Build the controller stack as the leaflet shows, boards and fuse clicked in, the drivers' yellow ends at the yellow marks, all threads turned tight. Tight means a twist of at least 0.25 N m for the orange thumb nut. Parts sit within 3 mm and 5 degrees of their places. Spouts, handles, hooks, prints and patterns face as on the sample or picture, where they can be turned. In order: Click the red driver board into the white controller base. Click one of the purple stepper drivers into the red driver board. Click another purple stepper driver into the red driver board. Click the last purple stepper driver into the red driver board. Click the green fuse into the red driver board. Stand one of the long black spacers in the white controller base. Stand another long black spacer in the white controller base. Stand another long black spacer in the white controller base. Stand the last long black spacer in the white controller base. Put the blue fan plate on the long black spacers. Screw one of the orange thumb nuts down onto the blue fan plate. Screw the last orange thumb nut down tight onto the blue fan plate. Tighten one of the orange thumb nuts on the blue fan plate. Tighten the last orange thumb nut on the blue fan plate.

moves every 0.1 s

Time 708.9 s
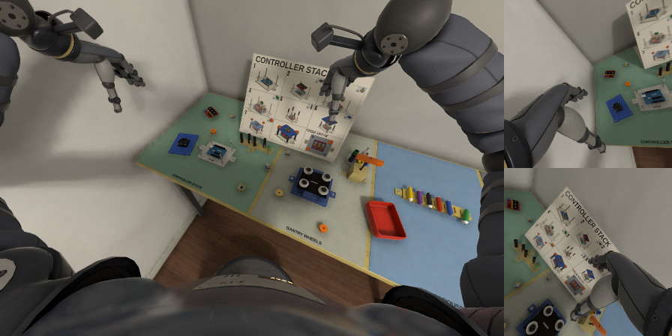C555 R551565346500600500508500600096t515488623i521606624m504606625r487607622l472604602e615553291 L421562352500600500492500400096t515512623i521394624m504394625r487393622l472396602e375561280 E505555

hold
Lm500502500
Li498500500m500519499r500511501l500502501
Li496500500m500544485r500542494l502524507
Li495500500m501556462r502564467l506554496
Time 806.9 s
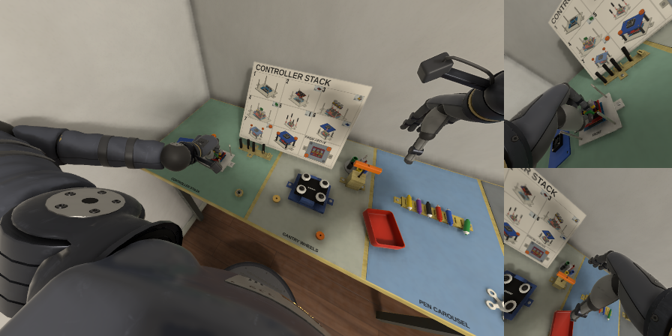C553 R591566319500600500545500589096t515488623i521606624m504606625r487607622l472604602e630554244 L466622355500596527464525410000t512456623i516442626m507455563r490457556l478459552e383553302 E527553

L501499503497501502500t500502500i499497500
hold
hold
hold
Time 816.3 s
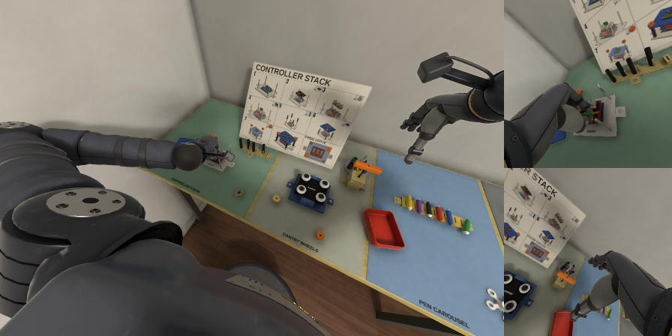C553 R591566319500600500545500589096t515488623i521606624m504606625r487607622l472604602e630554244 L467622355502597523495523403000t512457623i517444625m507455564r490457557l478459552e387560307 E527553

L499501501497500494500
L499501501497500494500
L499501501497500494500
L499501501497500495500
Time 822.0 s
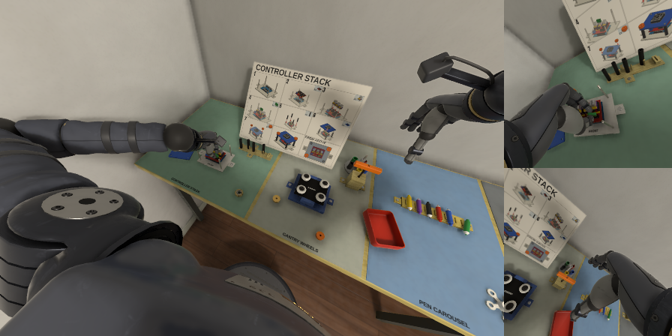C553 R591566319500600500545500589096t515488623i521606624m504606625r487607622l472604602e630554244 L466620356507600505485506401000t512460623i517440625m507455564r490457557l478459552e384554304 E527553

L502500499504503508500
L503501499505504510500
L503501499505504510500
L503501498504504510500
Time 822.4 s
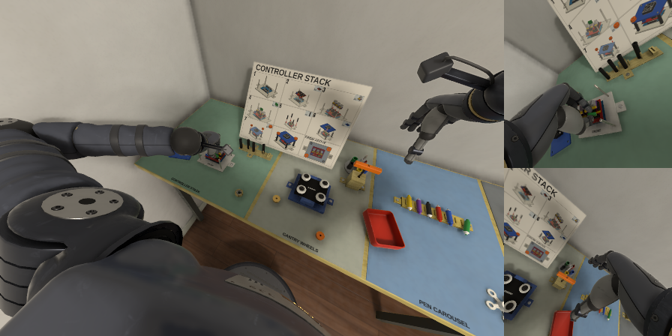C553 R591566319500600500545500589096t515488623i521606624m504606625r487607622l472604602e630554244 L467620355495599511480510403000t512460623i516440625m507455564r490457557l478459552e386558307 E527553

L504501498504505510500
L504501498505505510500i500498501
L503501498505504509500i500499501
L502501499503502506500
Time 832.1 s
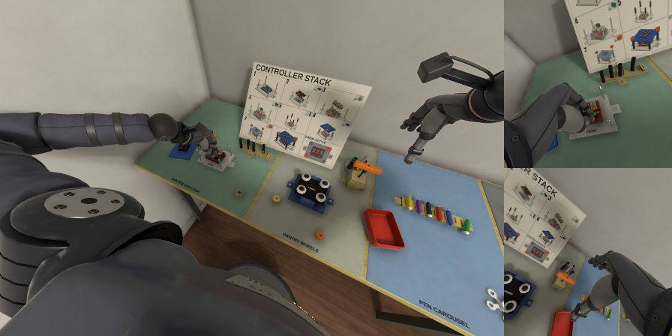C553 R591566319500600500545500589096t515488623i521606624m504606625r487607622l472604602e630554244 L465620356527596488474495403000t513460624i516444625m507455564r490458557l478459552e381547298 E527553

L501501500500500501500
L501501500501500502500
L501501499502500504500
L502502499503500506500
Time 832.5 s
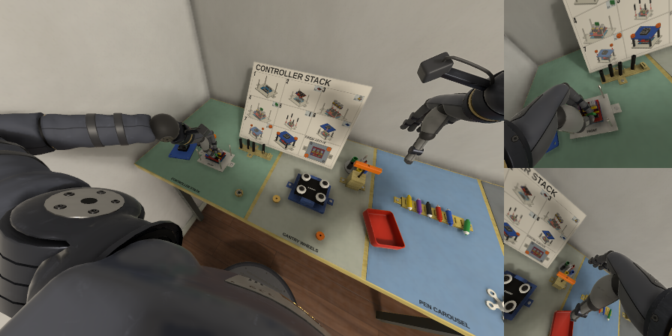C553 R591566319500600500545500589096t515488623i521606624m504606625r487607622l472604602e630554244 L465620356522597490475496403000t513460624i516444625m507455564r490458557l478459552e381548298 E527553

L503502499504500507500
L503501499504500507500
L502500499502500505500
L500500499501500502500
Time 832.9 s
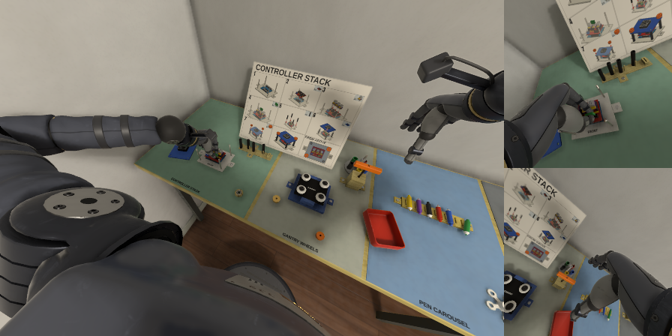C553 R591566319500600500545500589096t515488623i521606624m504606625r487607622l472604602e630554244 L466620356514599494475498403000t513459624i516445625m507455564r490458557l478459552e382551301 E527553

hold
hold
L500500500
hold
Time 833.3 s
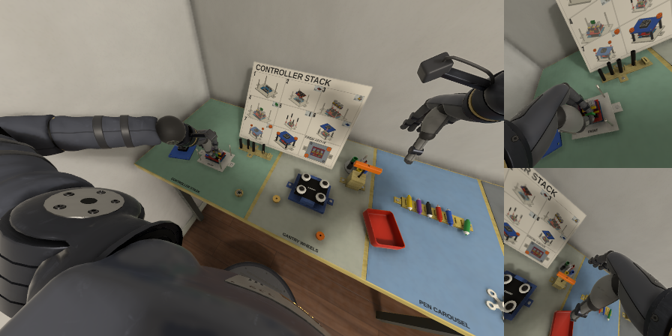C553 R591566319500600500545500589096t515488623i521606624m504606625r487607622l472604602e630554244 L466620356514599495475498403000t513459624i516445625m507455564r490458557l478459552e382551301 E527553

hold
hold
L499500500500499500500
hold
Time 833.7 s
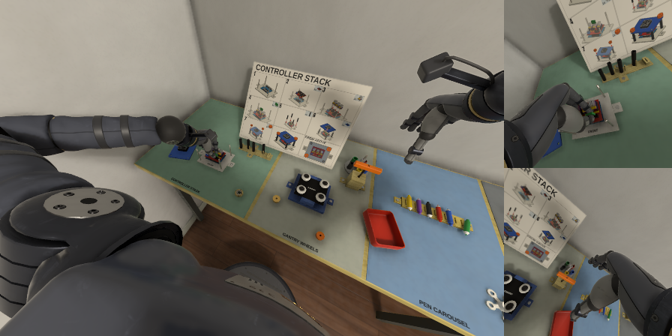C553 R591566319500600500545500589096t515488623i521606624m504606625r487607622l472604602e630554244 L466620356515599495476498403000t513459624i516445625m507455564r490458557l478459552e382551301 E527553

L499501500500499500500
hold
hold
L500501500
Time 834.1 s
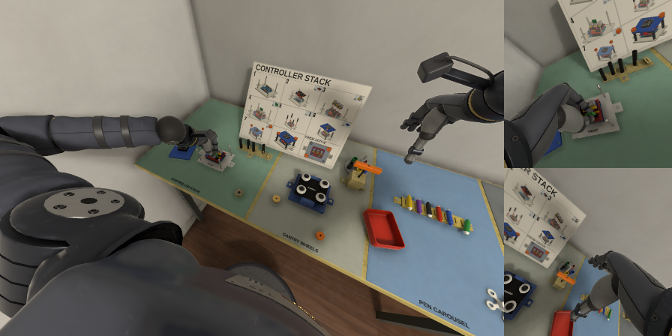C553 R591566319500600500545500589096t515488623i521606624m504606625r487607622l472604602e630554244 L466621356515599495476498403000t513459624i516445625m507455564r490458557l478459552e382551301 E527553

hold
hold
hold
hold
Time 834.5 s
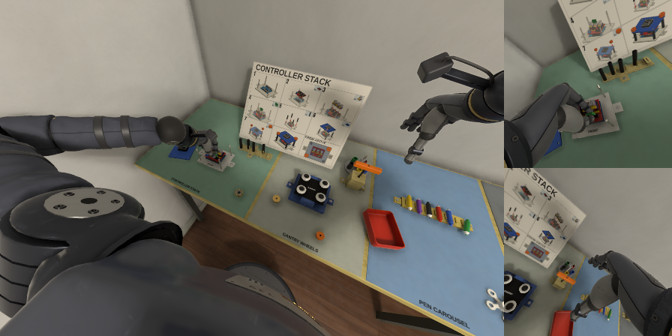C553 R591566319500600500545500589096t515488623i521606624m504606625r487607622l472604602e630554244 L466621356515599495476498403000t513459624i516445625m507455564r490458557l478459552e382551301 E527553

L500500499501500502500
L501499499502500505500
L502499499504500508500
L502500499506500509500
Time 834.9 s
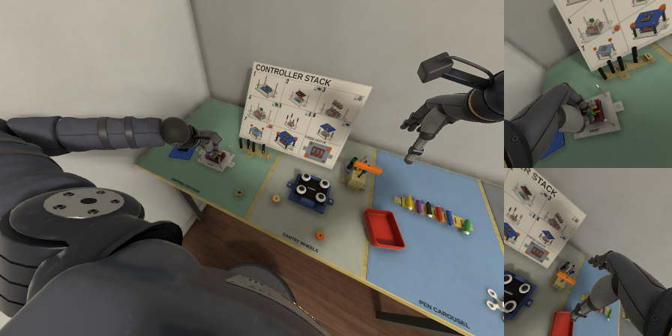C553 R591566319500600500545500589096t515488623i521606624m504606625r487607622l472604602e630554244 L466621356506600499476501403000t513459624i516445625m507455564r490458557l478459552e383553302 E527553

L502500498507500510500
L503500497507500510500
L502500498506500508500
L501501499504500505500
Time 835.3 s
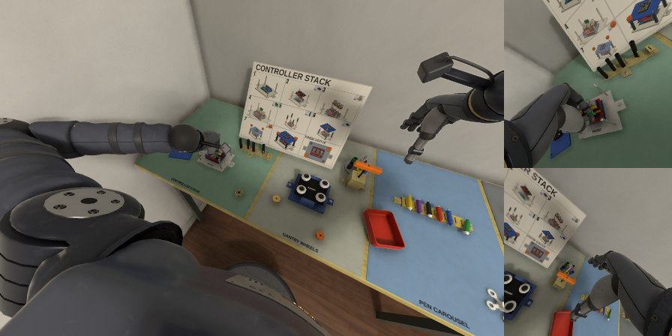C553 R591566319500600500545500589096t515488623i521606624m504606625r487607622l472604602e630554244 L466620355494599508476507403000t513459624i516445625m507455564r490458557l478459552e386557306 E527553

L500501499502500503500
L500500500501500501500t502492497i501506498r500499500
L500500500
hold
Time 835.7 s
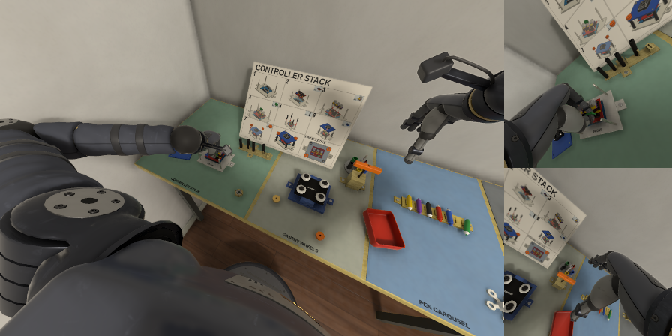C553 R591566319500600500545500589096t515488623i521606624m504606625r487607622l472604602e630554244 L466621356492599510476508403000t513459623i516445625m507455564r490458557l478459552e386558307 E527553

hold
Lt502491497i501508497r500500499
L500501499501500501500i502509497m500500499l500499499
L500502499502499501500
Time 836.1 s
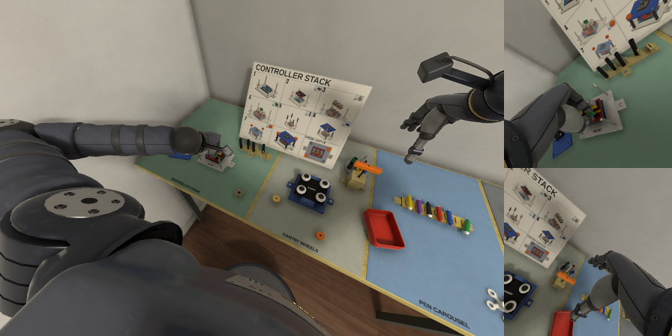C553 R591566319500600500545500589096t515488623i521606624m504606625r487607622l472604602e630554244 L466621355492599511476509403000t513458623i517445625m507455564r490458557l478458551e387558307 E527553

L501502499502499500500i501509497r500499499
L500502499501500500500
hold
hold
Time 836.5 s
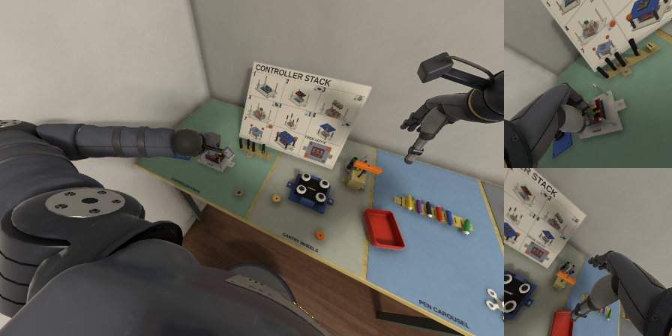C553 R591566319500600500545500589096t515488623i521606624m504606625r487607622l472604602e630554244 L466621355492599512476510403000t513458623i516444625m507455563r490457556l478458551e387559307 E527553

L500501500
hold
hold
L500500500
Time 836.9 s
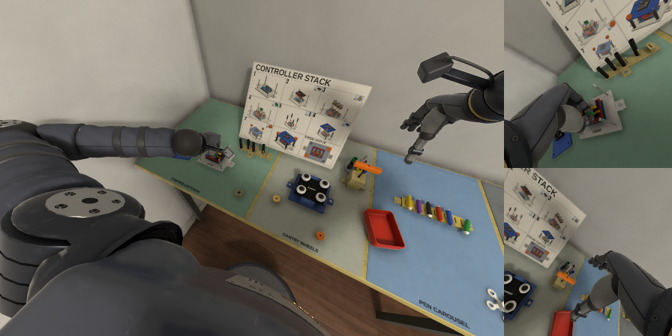C553 R591566319500600500545500589096t515488623i521606624m504606625r487607622l472604602e630554244 L466621355492599512476510403000t513458623i516445625m507455563r490457556l478458551e387559307 E527553

hold
L499499499501499497500
L499499499501499494500
L499500499500500495500
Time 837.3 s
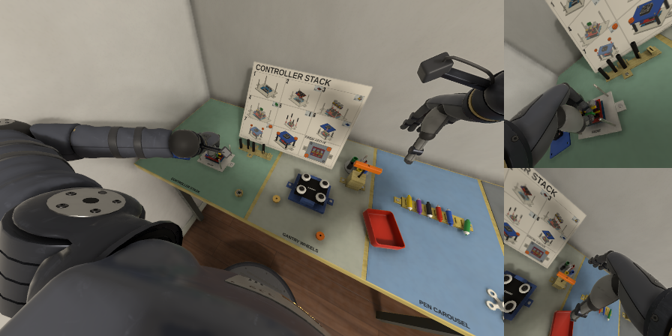C553 R591566319500600500545500589096t515488623i521606624m504606625r487607622l472604602e630554244 L466621355497599513478512403000t513458623i516444625m507455563r490457556l478458551e386557306 E527553

L499501500500500498500
L500502500
hold
hold
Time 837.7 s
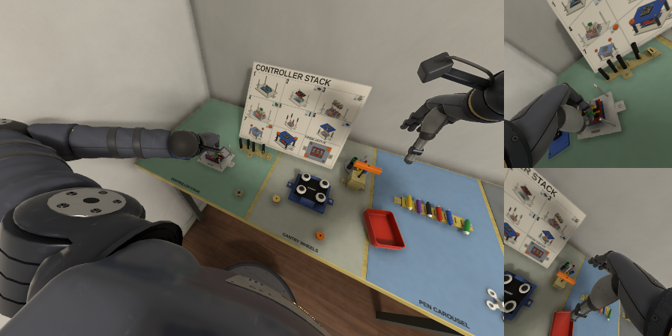C553 R591566319500600500545500589096t515488623i521606624m504606625r487607622l472604602e630554244 L466621355497599513478512403000t513458623i516444625m507455563r490457556l478458551e385557305 E527553

hold
hold
hold
hold
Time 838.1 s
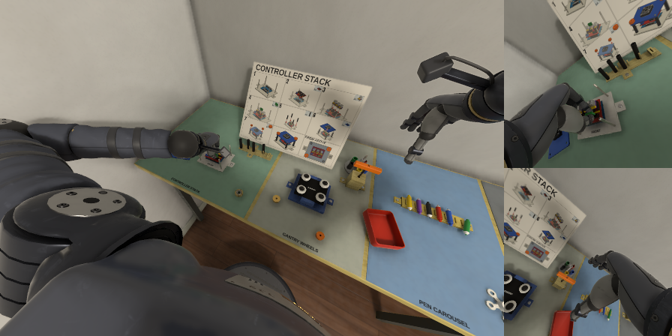C553 R591566319500600500545500589096t515488623i521606624m504606625r487607622l472604602e630554244 L466621355497599513478512403000t513458623i516444625m507455563r490457556l478458551e385557305 E527553

L500500500
L500499500
L500498500
hold
